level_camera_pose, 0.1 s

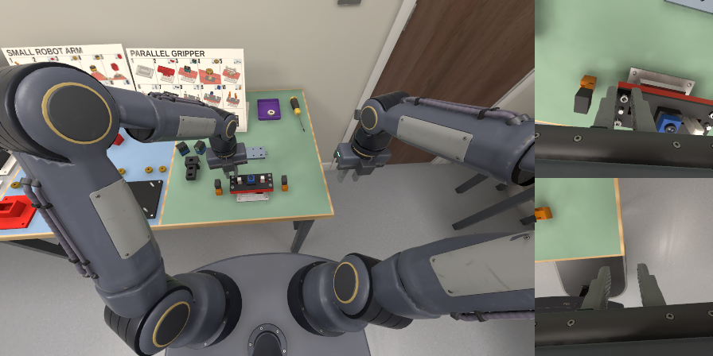R 221 498 313, 0 100 0, 100 0 7, 32. L -117 591 383, 0 100 0, 98 0 20, 16. Base. Head -4 58. Camera 670, 0 85 53, 100 0 0
R555625328500600500600500507032 L471648346500600500598500520016 B500500500 E500500

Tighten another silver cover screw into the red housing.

R555624328 L470648345500600500576500565016
